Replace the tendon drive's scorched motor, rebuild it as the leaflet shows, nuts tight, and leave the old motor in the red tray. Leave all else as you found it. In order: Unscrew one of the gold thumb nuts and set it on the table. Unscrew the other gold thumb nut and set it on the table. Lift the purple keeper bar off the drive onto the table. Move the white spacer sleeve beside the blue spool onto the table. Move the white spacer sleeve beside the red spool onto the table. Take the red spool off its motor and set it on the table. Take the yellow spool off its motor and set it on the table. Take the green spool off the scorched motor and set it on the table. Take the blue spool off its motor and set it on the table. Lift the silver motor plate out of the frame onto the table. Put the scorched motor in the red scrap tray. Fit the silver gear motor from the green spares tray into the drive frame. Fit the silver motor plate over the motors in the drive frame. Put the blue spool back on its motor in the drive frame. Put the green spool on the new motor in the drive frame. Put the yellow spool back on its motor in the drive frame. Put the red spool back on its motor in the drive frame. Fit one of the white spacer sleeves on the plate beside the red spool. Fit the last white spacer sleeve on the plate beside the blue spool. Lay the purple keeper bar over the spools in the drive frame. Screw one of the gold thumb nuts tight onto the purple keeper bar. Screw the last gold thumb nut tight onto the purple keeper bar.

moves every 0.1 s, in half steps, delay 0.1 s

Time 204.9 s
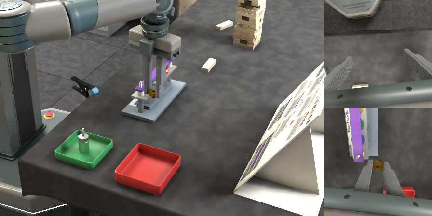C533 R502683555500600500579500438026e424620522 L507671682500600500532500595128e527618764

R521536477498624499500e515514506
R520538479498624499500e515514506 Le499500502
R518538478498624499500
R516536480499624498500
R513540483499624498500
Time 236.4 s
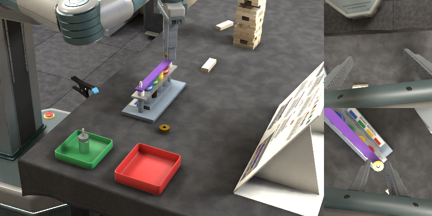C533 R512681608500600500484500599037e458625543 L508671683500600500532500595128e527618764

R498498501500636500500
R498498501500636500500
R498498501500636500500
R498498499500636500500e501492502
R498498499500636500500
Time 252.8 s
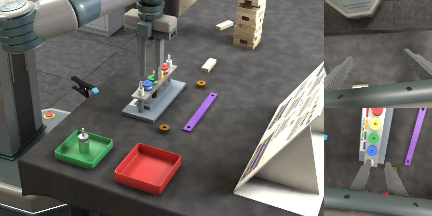C533 R497675567501600499591499459035e425621523 L507671682500600500532500595128e527618764

R484506500
hold
hold
hold
R499518502
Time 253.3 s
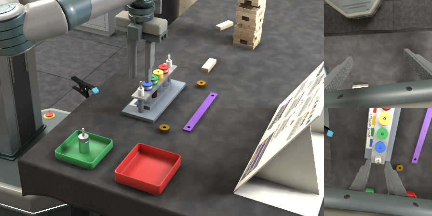C533 R493677566500600500591500459035e421622522 L507671682500600500532500595128e527618764

R499538502
R499554502
R499552502
R498540501501500498500
R498524501
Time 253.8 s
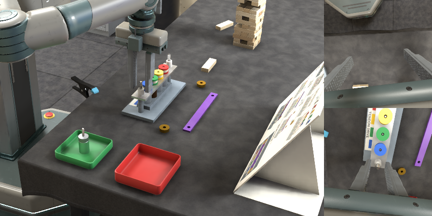C533 R493685566499600500591500459035e421625521 L507671682500600500532500595128e527618764

R498510501
R499502502
hold
R499498502500500500465
hold
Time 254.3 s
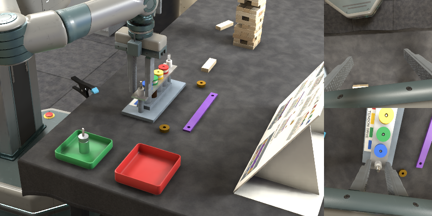C533 R493688566500600500591500459035e421627521 L507671682500600500532500595128e527618764

hold
hold
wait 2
R498478501
R498456501
R499434502
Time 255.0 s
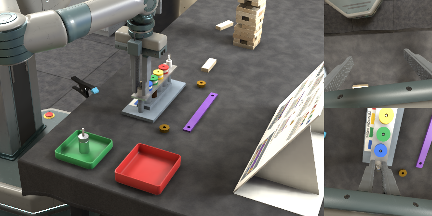C533 R493686566500600500591500459017e421627521 L507671682500600500532500595128e527618764

R499426502e507464504
R499422502
R502430501
R516466494
R534510482
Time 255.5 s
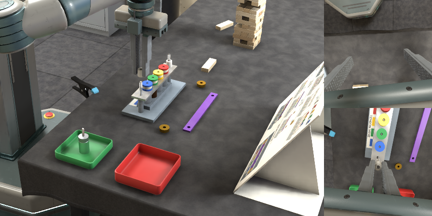C533 R493672566500600500591500459017e421620522 L507671682500600500532500595128e527618764

R549554472
R558580468
R561592467
R560596469
R556598470
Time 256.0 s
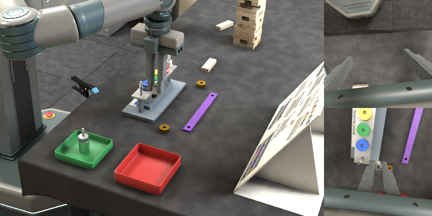C533 R504685560499600501591501459017e427625524 L508671682500600500532500595128e527618764

R551596474e531542515
R534580480e525534513
R520560489e516526509
R507538496e507516504
R502524501
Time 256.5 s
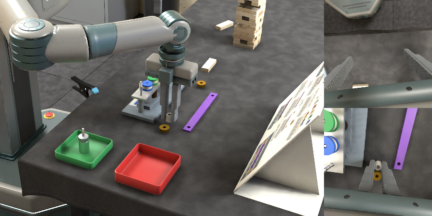C533 R513702555500600500591500459017e433633526 L508671682500600500532500595128e527617764

hold
hold
R498500501
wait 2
R498498501500500500517
hold
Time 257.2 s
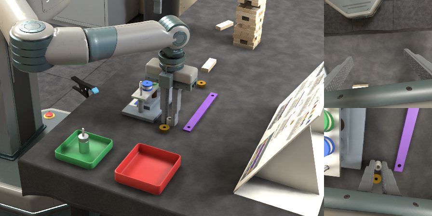C533 R513705555500600500591500459017e433634526 L507671683500600500532500595128e527618764

hold
hold
R499486502
R499464502
R499438502
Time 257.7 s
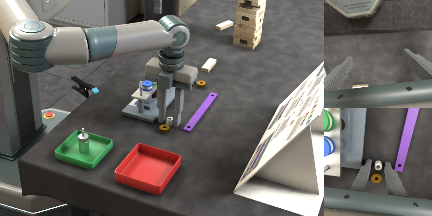C533 R513704555500600500591500459034e433634526 L507671682500600500532500595128e527618764

R498420506
R497414524
R498416553
R496424582
R497436603
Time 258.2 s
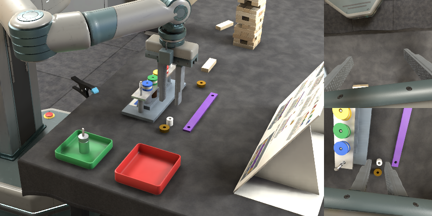C533 R513688560500600500591500459034e434627527 L507671682500600500532500595128e527618764

R496444611
R495452615
R495458617e558472539
R494464619
R496472621
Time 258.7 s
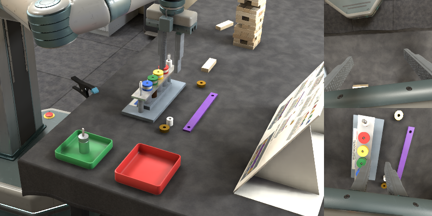C533 R512677584500600500591499459034e443622533 L508671682500600500532500595128e527617764

R496482621
R496496607
R497512580
R497518549
R497514524
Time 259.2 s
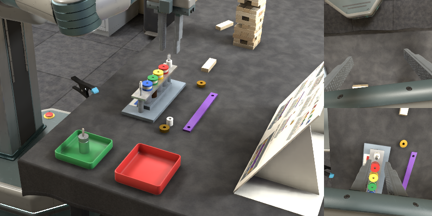C533 R512675606500600499591500459034e456618542 L508671683500600500532500595128e527617764

hold
hold
hold
R498518499
R500538500
R500554500
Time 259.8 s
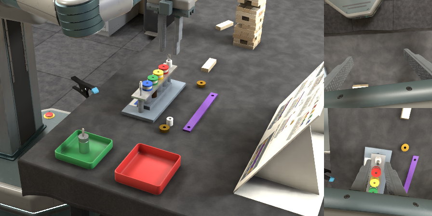C533 R512678608500600500591500459034e457620543 L507671683500600500532500595128e527617764

R500552500
R498540499
R496524501
R498512501
hold
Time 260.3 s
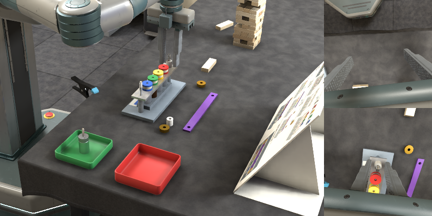C533 R512687608500600500591500459034e457626543 L508671683500600500532500595128e527617764

hold
R498498501500500500466
hold
hold
hold
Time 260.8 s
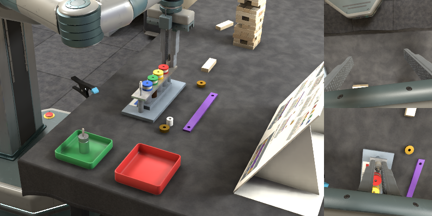C533 R512688608500600500591500459017e457626543 L508671683500600500532500595128e527617764

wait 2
R498478499
R498456499e501472502
R500434500
R498426499
R498424499
R502430499
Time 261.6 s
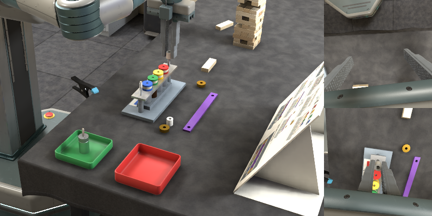C533 R512679608500600500591500459017e457620543 L507671683500600500532500595128e527617764

R519464493
R537508487
R555552480
R565578474
R568592473
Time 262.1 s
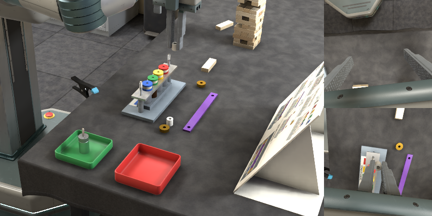C533 R517674606499600500591501459017e459618545 L507671683500600500532500595128e527617764

R565598474
R558600479
R549598480
R533582486
R517564492
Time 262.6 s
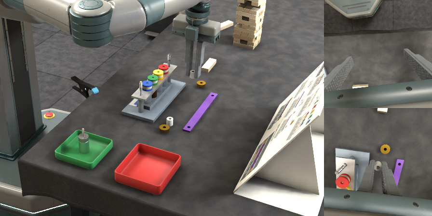C533 R531695601499600500591501459017e464630549 L508671683500600500532500595128e527617764

R505540497
R500522500
R498510499
hold
hold
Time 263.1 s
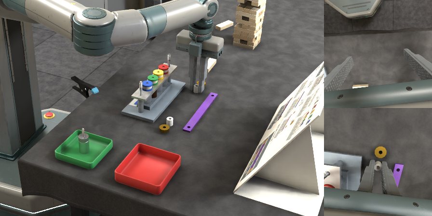C533 R533704600500600500591500459017e464635550 L507671683500600500532500595128e527617764

hold
R498498501500500500517
hold
hold
hold
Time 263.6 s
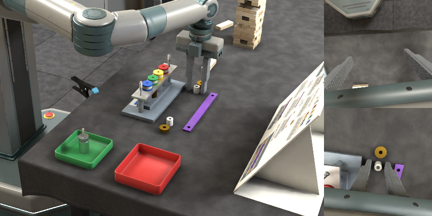C533 R533705600500600500591500459034e464635550 L508671683500600500532500595128e527617764

R500494500
R500476500
R498454499
R498428499
R496414501500500500503e502450501 Le500504500
R487414501
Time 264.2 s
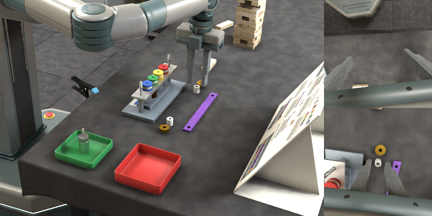C533 R533697600500600500591500459035e464632550 L508671683500600500532500595128e527617764

R473426501
R444440499
R418448498500500500505
R397460499
R393470497500500500503
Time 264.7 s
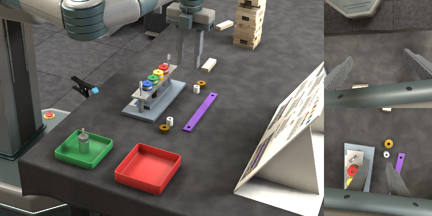C533 R524683600501600500591499459042e460623546 L508671683500600500532500595128e527617764

R409490500
R432506500501500502500
R460510501
hold
hold
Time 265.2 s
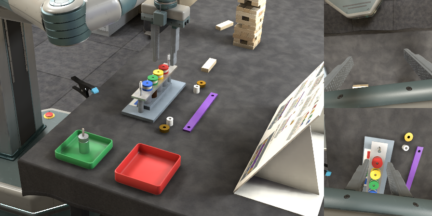C533 R508681599501600500591499459045e450623537 L508671683500600500532500595128e527617764

hold
hold
R498514499
R498528499
R498536501
R499530502
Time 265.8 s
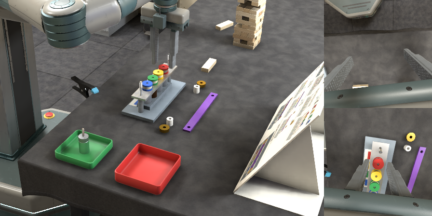C533 R508684599500600500591500459045e450624537 L507671683500600500532500595128e527617764

R498520501
R498512501
R498506499
hold
hold
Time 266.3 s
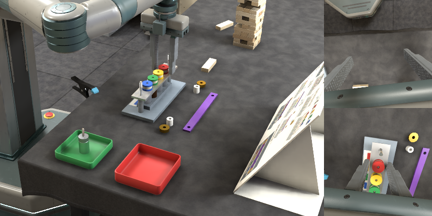C533 R508689599500600500591500459045e450627537 L507671683500600500532500595128e527617764

R499498502500500500460
R499498502500500500460
R499498502500500500471
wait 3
R498474501
R498452501
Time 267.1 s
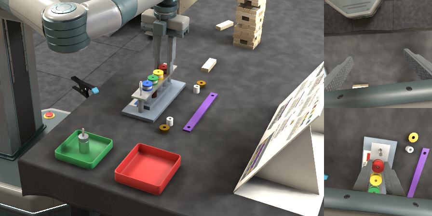C533 R508689599500600500591500459029e450627537 L508671683500600500532500595128e527617764

R500432500
R505436497e506460508
R526472488
R547516480
R568560473
